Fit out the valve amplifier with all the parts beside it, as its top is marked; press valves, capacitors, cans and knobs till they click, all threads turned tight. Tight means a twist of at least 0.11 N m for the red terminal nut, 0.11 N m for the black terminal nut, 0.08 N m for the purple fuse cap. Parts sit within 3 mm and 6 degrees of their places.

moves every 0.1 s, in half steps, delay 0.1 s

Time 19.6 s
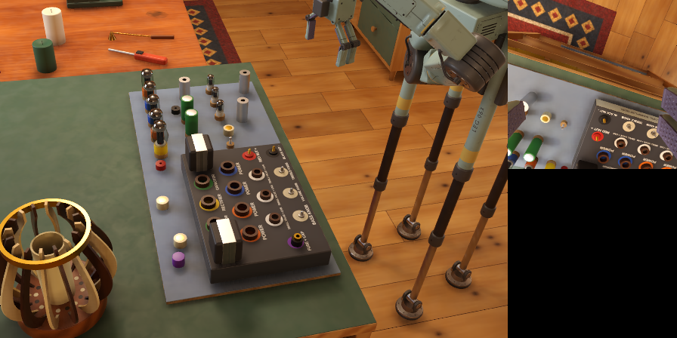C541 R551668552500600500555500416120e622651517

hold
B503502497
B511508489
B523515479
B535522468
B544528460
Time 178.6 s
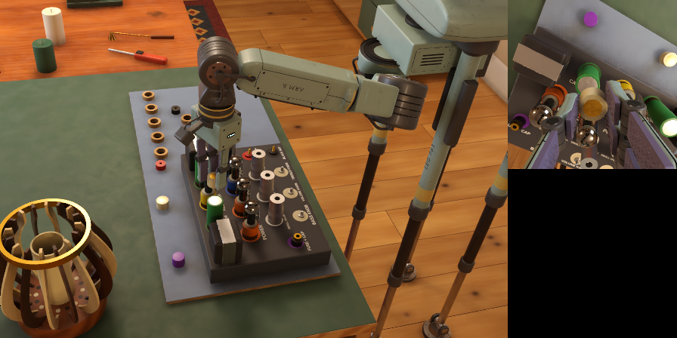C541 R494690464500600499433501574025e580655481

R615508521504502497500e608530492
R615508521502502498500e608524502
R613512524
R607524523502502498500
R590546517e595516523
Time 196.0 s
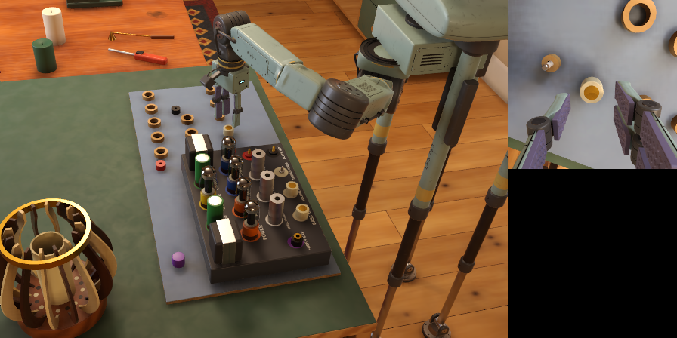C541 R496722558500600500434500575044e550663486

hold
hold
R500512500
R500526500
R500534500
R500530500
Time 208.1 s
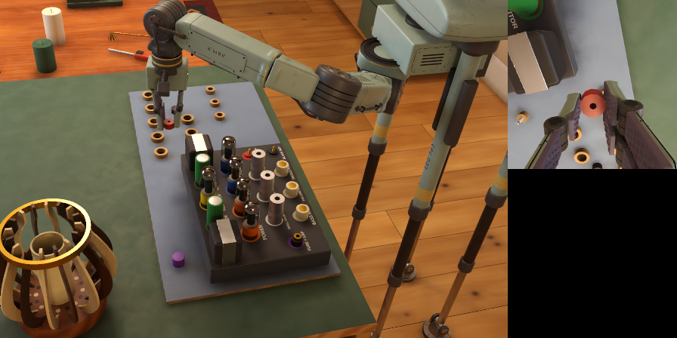C541 R467697520500600500400500495022e552655489

R606484503500464500500e581508462
R610490502502464498500e590502467
R610492502502466498500e596490478
R608496504502472498500
R602508503502478498500
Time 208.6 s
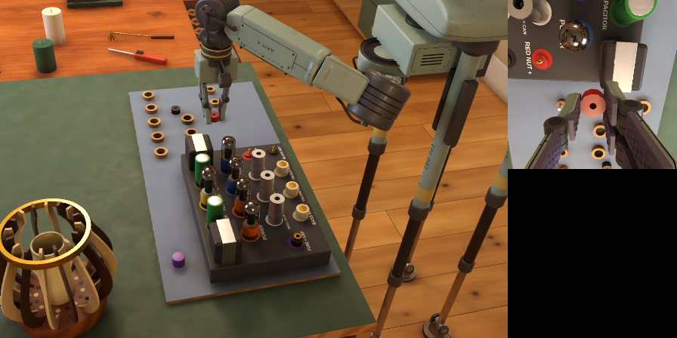C541 R491693521499600500406499467022e570655483

R582534503502484498500
R557558501502488498500
R529568501502492498500
R514564500500494498500
R504546501
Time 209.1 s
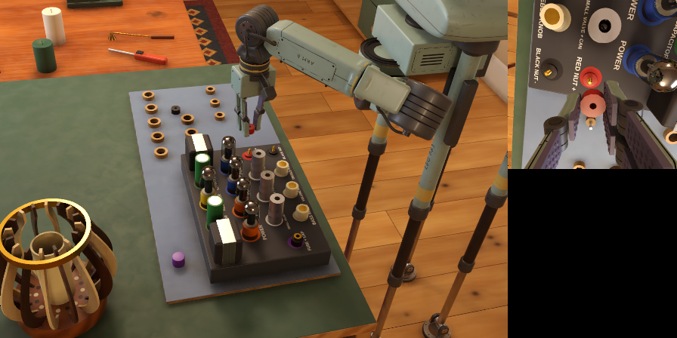C541 R509702521500600500411500454022e588657479

R502530500e501518492
R502516500
hold
hold
hold
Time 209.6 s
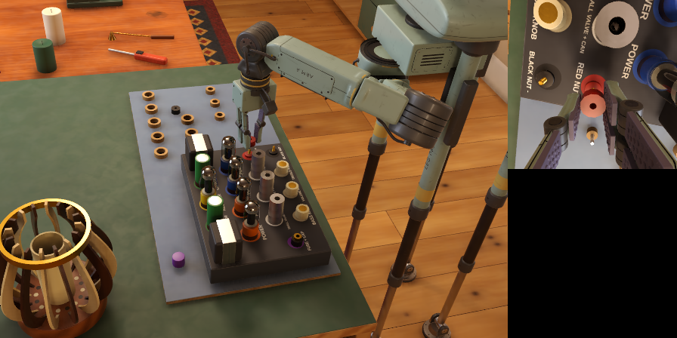C541 R510710521500600500412500453022e588660478

R498510500
R498520502
R500520502
R500514500
R500508498
R500508500
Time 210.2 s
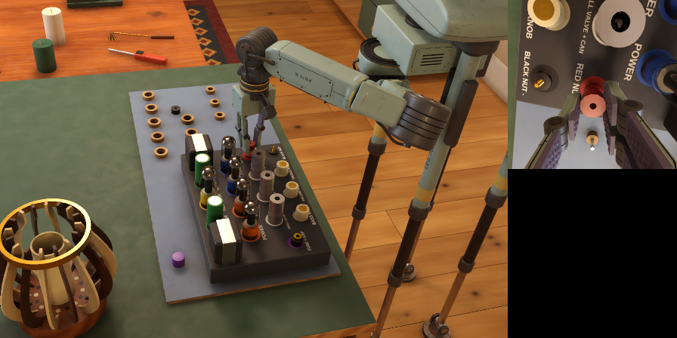C541 R510713522500600500412500453022e588662477

R500508500
R500508500
R500508500
R500508500
R500508500
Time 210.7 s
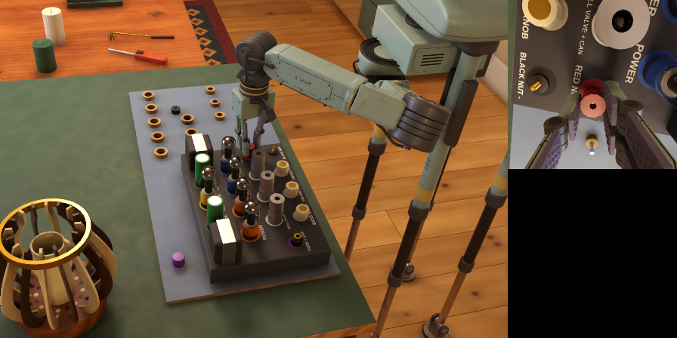C541 R510715521500600500412500453022e588662477

R500508500
hold
hold
R500504500500534500500
R500504500500570500500
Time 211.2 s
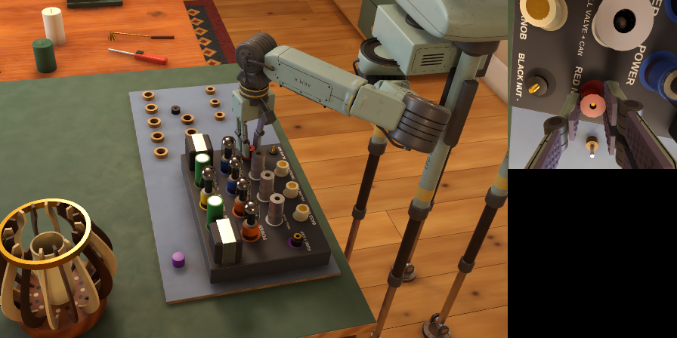C541 R510716521500600500408500460022e588664476

R500504500500596500500
R500504502500608500500
R500504502500618500500e488534490
R500504502502618500500e495518495
R500504502502618500500e498502500
